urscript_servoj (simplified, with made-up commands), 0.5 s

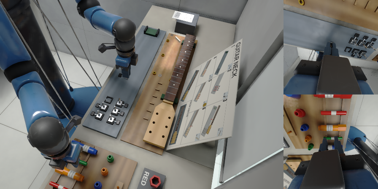R joints 35 2 109 0 -111 45, 373 -424 83, 0 0 -100, -99 -17 0, 24. L joints -37 9 102 0 -112 39, 405 -25 98, 0 1 -100, 5 -100 -1, 6. Torso joints 725. Base. Camera 631 -537 742, -16 55 -82, 94 33 3
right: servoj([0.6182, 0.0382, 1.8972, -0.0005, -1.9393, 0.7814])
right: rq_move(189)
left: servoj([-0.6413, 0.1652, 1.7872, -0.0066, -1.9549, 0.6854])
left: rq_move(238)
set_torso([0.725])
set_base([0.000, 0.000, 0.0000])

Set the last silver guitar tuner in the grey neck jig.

right: servoj([0.6169, 0.0378, 1.8982, -0.0005, -1.9398, 0.7827])
left: servoj([-0.8753, 0.2585, 1.6043, 0.0085, -1.8643, 0.8707])
left: rq_move(254)
set_base([0.000, 0.000, -0.0003])
